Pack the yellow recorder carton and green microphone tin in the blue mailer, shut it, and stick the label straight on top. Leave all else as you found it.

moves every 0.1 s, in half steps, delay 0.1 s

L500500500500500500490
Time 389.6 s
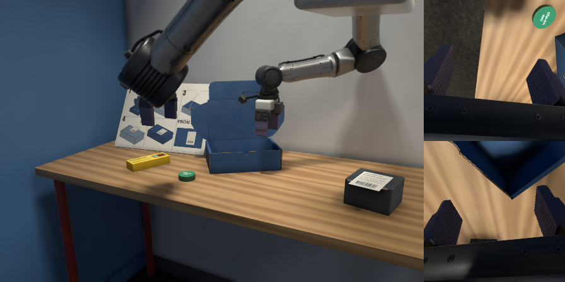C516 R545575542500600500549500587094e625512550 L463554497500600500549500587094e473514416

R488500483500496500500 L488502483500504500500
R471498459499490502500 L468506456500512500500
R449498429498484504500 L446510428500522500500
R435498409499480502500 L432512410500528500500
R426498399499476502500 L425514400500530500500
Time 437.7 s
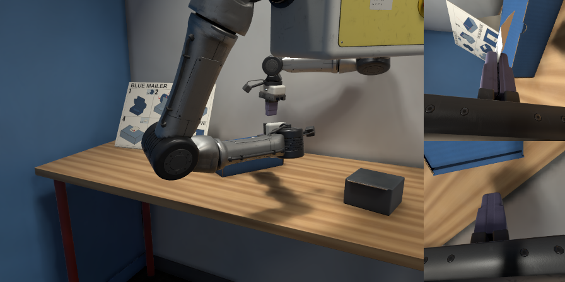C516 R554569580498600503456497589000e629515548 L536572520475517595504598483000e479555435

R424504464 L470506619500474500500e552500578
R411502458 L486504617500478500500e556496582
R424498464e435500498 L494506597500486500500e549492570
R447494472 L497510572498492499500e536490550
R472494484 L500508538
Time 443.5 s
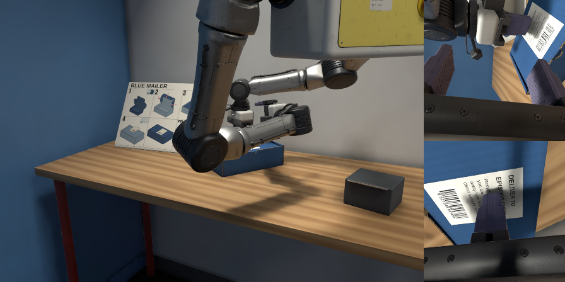C516 R523589567499600502456497590000e597523539 L539563534456517588508598484094e493557446

R498520504
hold
hold
R502506501
R505486503
R511458505500500500540
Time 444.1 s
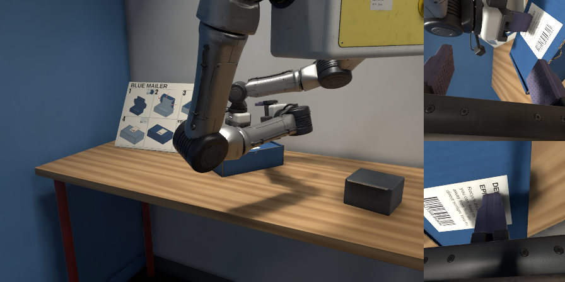C516 R522591568499600503455497590000e597523539 L539563534456517588508598484094e493557446

R524424514500500500540
R537406520500500500540
R538412518500500500540
R530432512500500500540e539468525
R517462506500500500540
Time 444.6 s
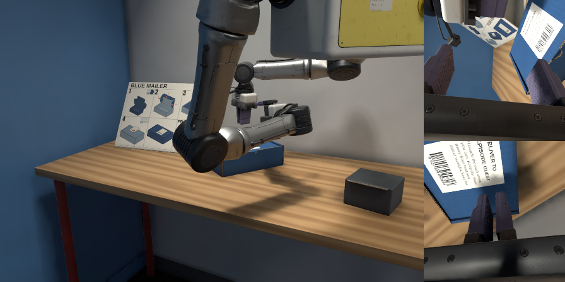C516 R529572572499600503456497590013e607518545 L539563535456517588508598484094e493557446

R505488503498500499540
R500500500498500499540
R498500499500500500540
R500500500500500500540
R500500500500500500536
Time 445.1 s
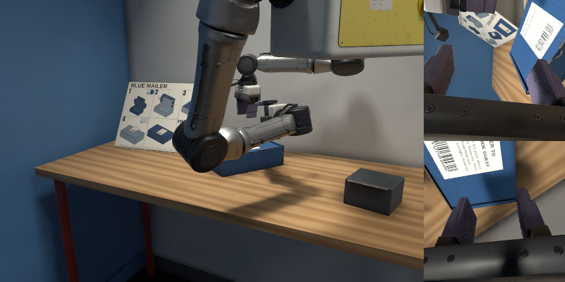C516 R531567572499600503456497590062e609515547 L539563534456517588508598484094e493557446

R500500500
hold
hold
hold
hold
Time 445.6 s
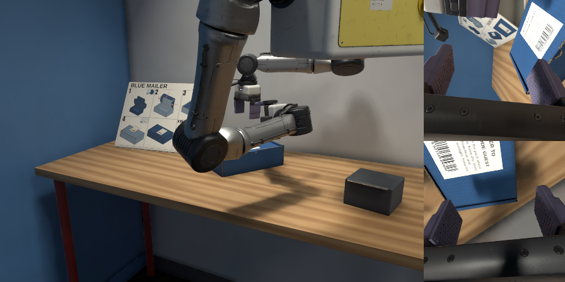C516 R531567572499600503456497590094e609515547 L539563534456517588508598484094e493557446

hold
hold
hold
hold
hold
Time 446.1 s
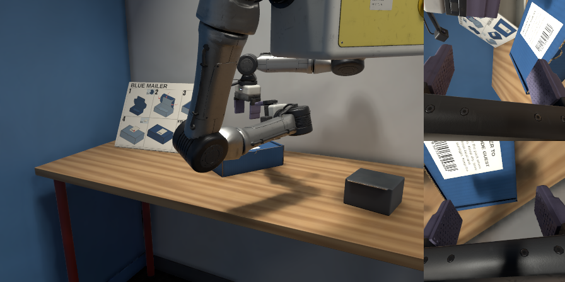C516 R531567572499600503456497590094e609515547 L539563534456517588508598484094e493557446

hold
hold
hold
hold
hold
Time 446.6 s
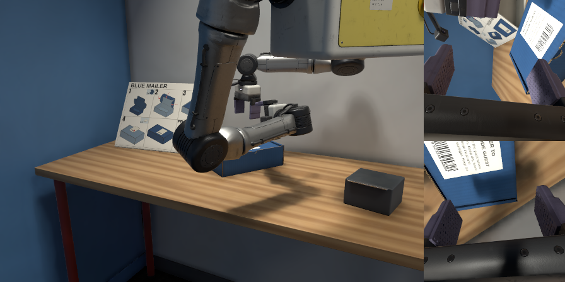C516 R531567572499600503456497590094e609515547 L539563534456517588508598484094e493557446

done
